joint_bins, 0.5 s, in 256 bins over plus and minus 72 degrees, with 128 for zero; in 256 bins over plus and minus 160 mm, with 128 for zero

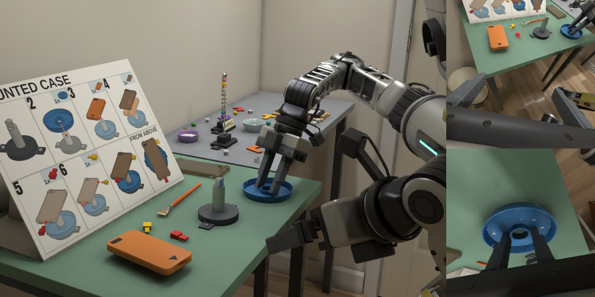R joints 120 76 -114 139 -93 65 27, 358 -211 818, 34 25 -91, -60 80 0, 34. L joints 21 53 23 128 -76 96 -20, 359 251 940, 42 -69 -59, -88 -46 -9, 110. Torso joints 224. Base. Camera 504 858 1265, -4 -95 -32, -100 4 2

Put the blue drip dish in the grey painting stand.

145 110 136 116 150 138 139 0 128 128 128 128 128 128 128 255 127 128 128 128
